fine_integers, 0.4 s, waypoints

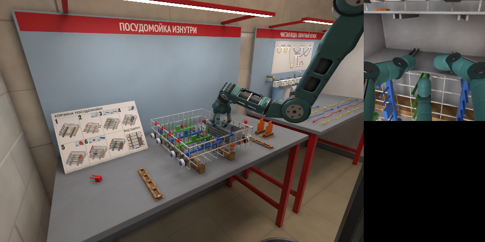R 517 -98 150, 19 -18 -96, -58 77 -26, 28, tips 0 -22 153, 19 11 153, -19 11 153. Base. Camera 135 744 505, 57 -75 -34, -81 -59 -4
51733,-9822,14997,-9508,28418,-3537,2762,0,-2180,15254,1942,1121,15258,-1915,1106,15254,0,0,0

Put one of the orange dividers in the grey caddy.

49179,-16318,19707,-7814,29393,-2778,2726,0,-2192,15281,1962,1102,15261,-1943,1072,15247,9,0,0
